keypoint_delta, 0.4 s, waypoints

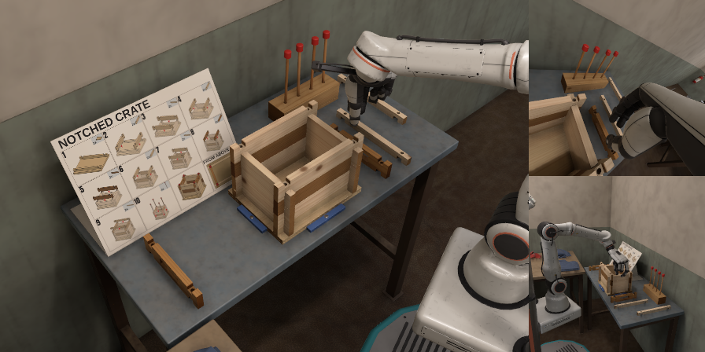R 222 924 1109, -1 100 0, 23 0 97, 26, tips 21 43 176, 34 90 178, 9 90 178, -14 57 94, -31 55 84. Base. Camera 1925, 0 72 69, 100 0 0

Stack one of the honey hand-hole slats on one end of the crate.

R529590549480501507527500492t500500500m500500500r500500500l500500500 B500500500
